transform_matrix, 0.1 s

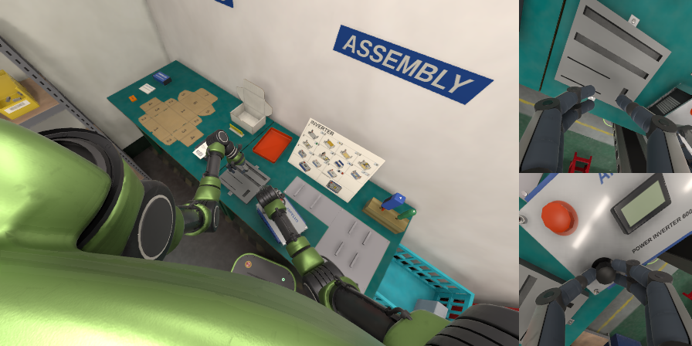R 407 111 87, -11 -5 -99, -91 -40 12, 20, tips 0 -20 144, 12 17 145, -12 17 145. L 517 307 149, 0 -1 -100, 5 -100 1, 30, tips 0 24 146, 12 -23 146, -12 -23 146. Base. Camera 96 25 1015, 45 18 -87, 36 -93 0
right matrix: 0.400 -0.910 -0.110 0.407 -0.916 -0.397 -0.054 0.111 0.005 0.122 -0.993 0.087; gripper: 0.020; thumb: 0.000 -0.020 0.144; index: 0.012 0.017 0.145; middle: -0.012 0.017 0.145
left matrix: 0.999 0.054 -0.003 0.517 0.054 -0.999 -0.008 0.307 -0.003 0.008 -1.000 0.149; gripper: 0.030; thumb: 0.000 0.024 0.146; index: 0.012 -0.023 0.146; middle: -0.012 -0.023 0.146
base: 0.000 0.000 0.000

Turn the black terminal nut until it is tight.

right matrix: 0.432 -0.896 -0.104 0.408 -0.902 -0.429 -0.047 0.112 -0.003 0.114 -0.993 0.087; gripper: 0.002; thumb: 0.000 0.001 0.135; index: 0.012 0.003 0.140; middle: -0.012 0.003 0.140
left matrix: 0.999 0.054 -0.003 0.517 0.054 -0.999 -0.007 0.307 -0.003 0.006 -1.000 0.149; thumb: 0.000 0.025 0.145; index: 0.012 -0.023 0.147; middle: -0.012 -0.023 0.147
